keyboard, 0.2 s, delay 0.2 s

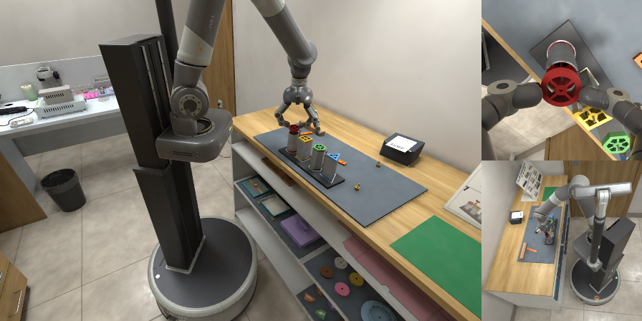R 215 465 901, 1 100 -1, 98 -1 -19, 36, tips 0 -32 158, 30 94 176, 0 28 160, -30 95 177. Base. Camera 605, -1 58 82, 100 2 0

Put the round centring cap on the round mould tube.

> d1 f6 x15
